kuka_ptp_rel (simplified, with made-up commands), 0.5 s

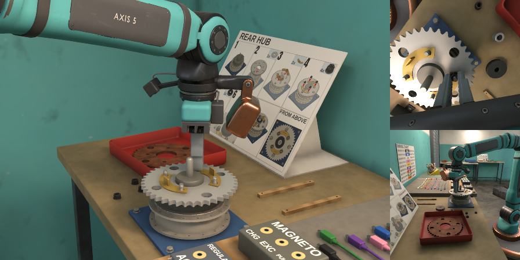R joints -22 -5 109 0 76 54, 563 203 103, 0 0 -100, 53 85 0, 12. Base. Camera 180 -513 438, 44 84 -32, 89 -47 0

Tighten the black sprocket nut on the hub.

PTP_REL {A1 0.00, A2 -0.04, A3 -0.06, A4 0.09, A5 0.07, A6 21.11}
GRIP(0.3)
